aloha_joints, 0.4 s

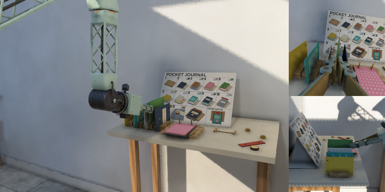R joints 14 56 129 -11 -76 -1, 894 -150 121, 94 -4 -34, -4 -100 0, 3. Torso joints 157. Base. Camera -139 -732 423, 85 50 -19, 50 -87 -4
[0.243, 0.983, 2.259, -0.194, -1.324, -0.021, 0.02, 0.157, 0.000, 0.000, 0.000]

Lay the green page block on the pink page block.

[0.239, 0.837, 2.295, -0.158, -1.216, -0.136, 0.00, 0.157, 0.000, 0.000, 0.000]
